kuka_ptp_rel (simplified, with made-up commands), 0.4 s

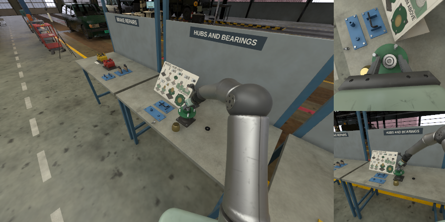R joints -5 39 9 86 21 28 133, 707 186 136, 41 35 -84, 65 -76 0, 50. Torso joints 539. Camera 14 170 698, 73 17 -66, 23 -97 0

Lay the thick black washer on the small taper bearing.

PTP_REL {A1 1.10, A2 -2.73, A3 0.09, A4 2.36, A5 0.46, A6 0.51, A7 -0.43}
GRIP(53.0)
